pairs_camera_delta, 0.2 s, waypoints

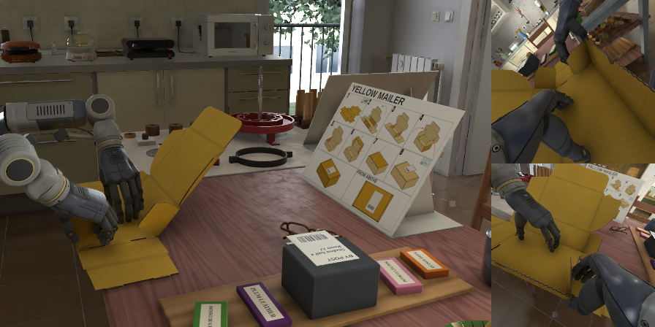R -312 135 1011, -18 79 58, 90 -11 43, 30, tips 6 26 122, 21 69 124, 4 73 124, -13 75 122, -27 77 110. L -296 106 1183, 1 96 28, -51 -24 83, 95, tips 14 9 123, 21 -101 125, 4 -102 125, -13 -101 122, -28 -99 105. Base. Camera 1219, 1 -96 -30

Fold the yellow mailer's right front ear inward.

R: position x=-7 y=-9 z=+11 rotation rx=+0.5 ry=+0.0 rz=+0.0 grip=-30 thumb thumb_x=+11 thumb_y=+25 thumb_z=-7 index index_x=+0 index_y=-13 index_z=-2 middle middle_x=+0 middle_y=-8 middle_z=-2 ring ring_x=+0 ring_y=-4 ring_z=+0 little little_x=+0 little_y=-4 little_z=+0 | L: position x=-3 y=+11 z=+1 rotation rx=+0.4 ry=-0.2 rz=+1.4 grip=-5 thumb thumb_x=+2 thumb_y=-5 thumb_z=+1 index index_x=+0 index_y=+0 index_z=+0 middle middle_x=+0 middle_y=-1 middle_z=+2 ring ring_x=+0 ring_y=+0 ring_z=+0 little little_x=+0 little_y=-2 little_z=-1
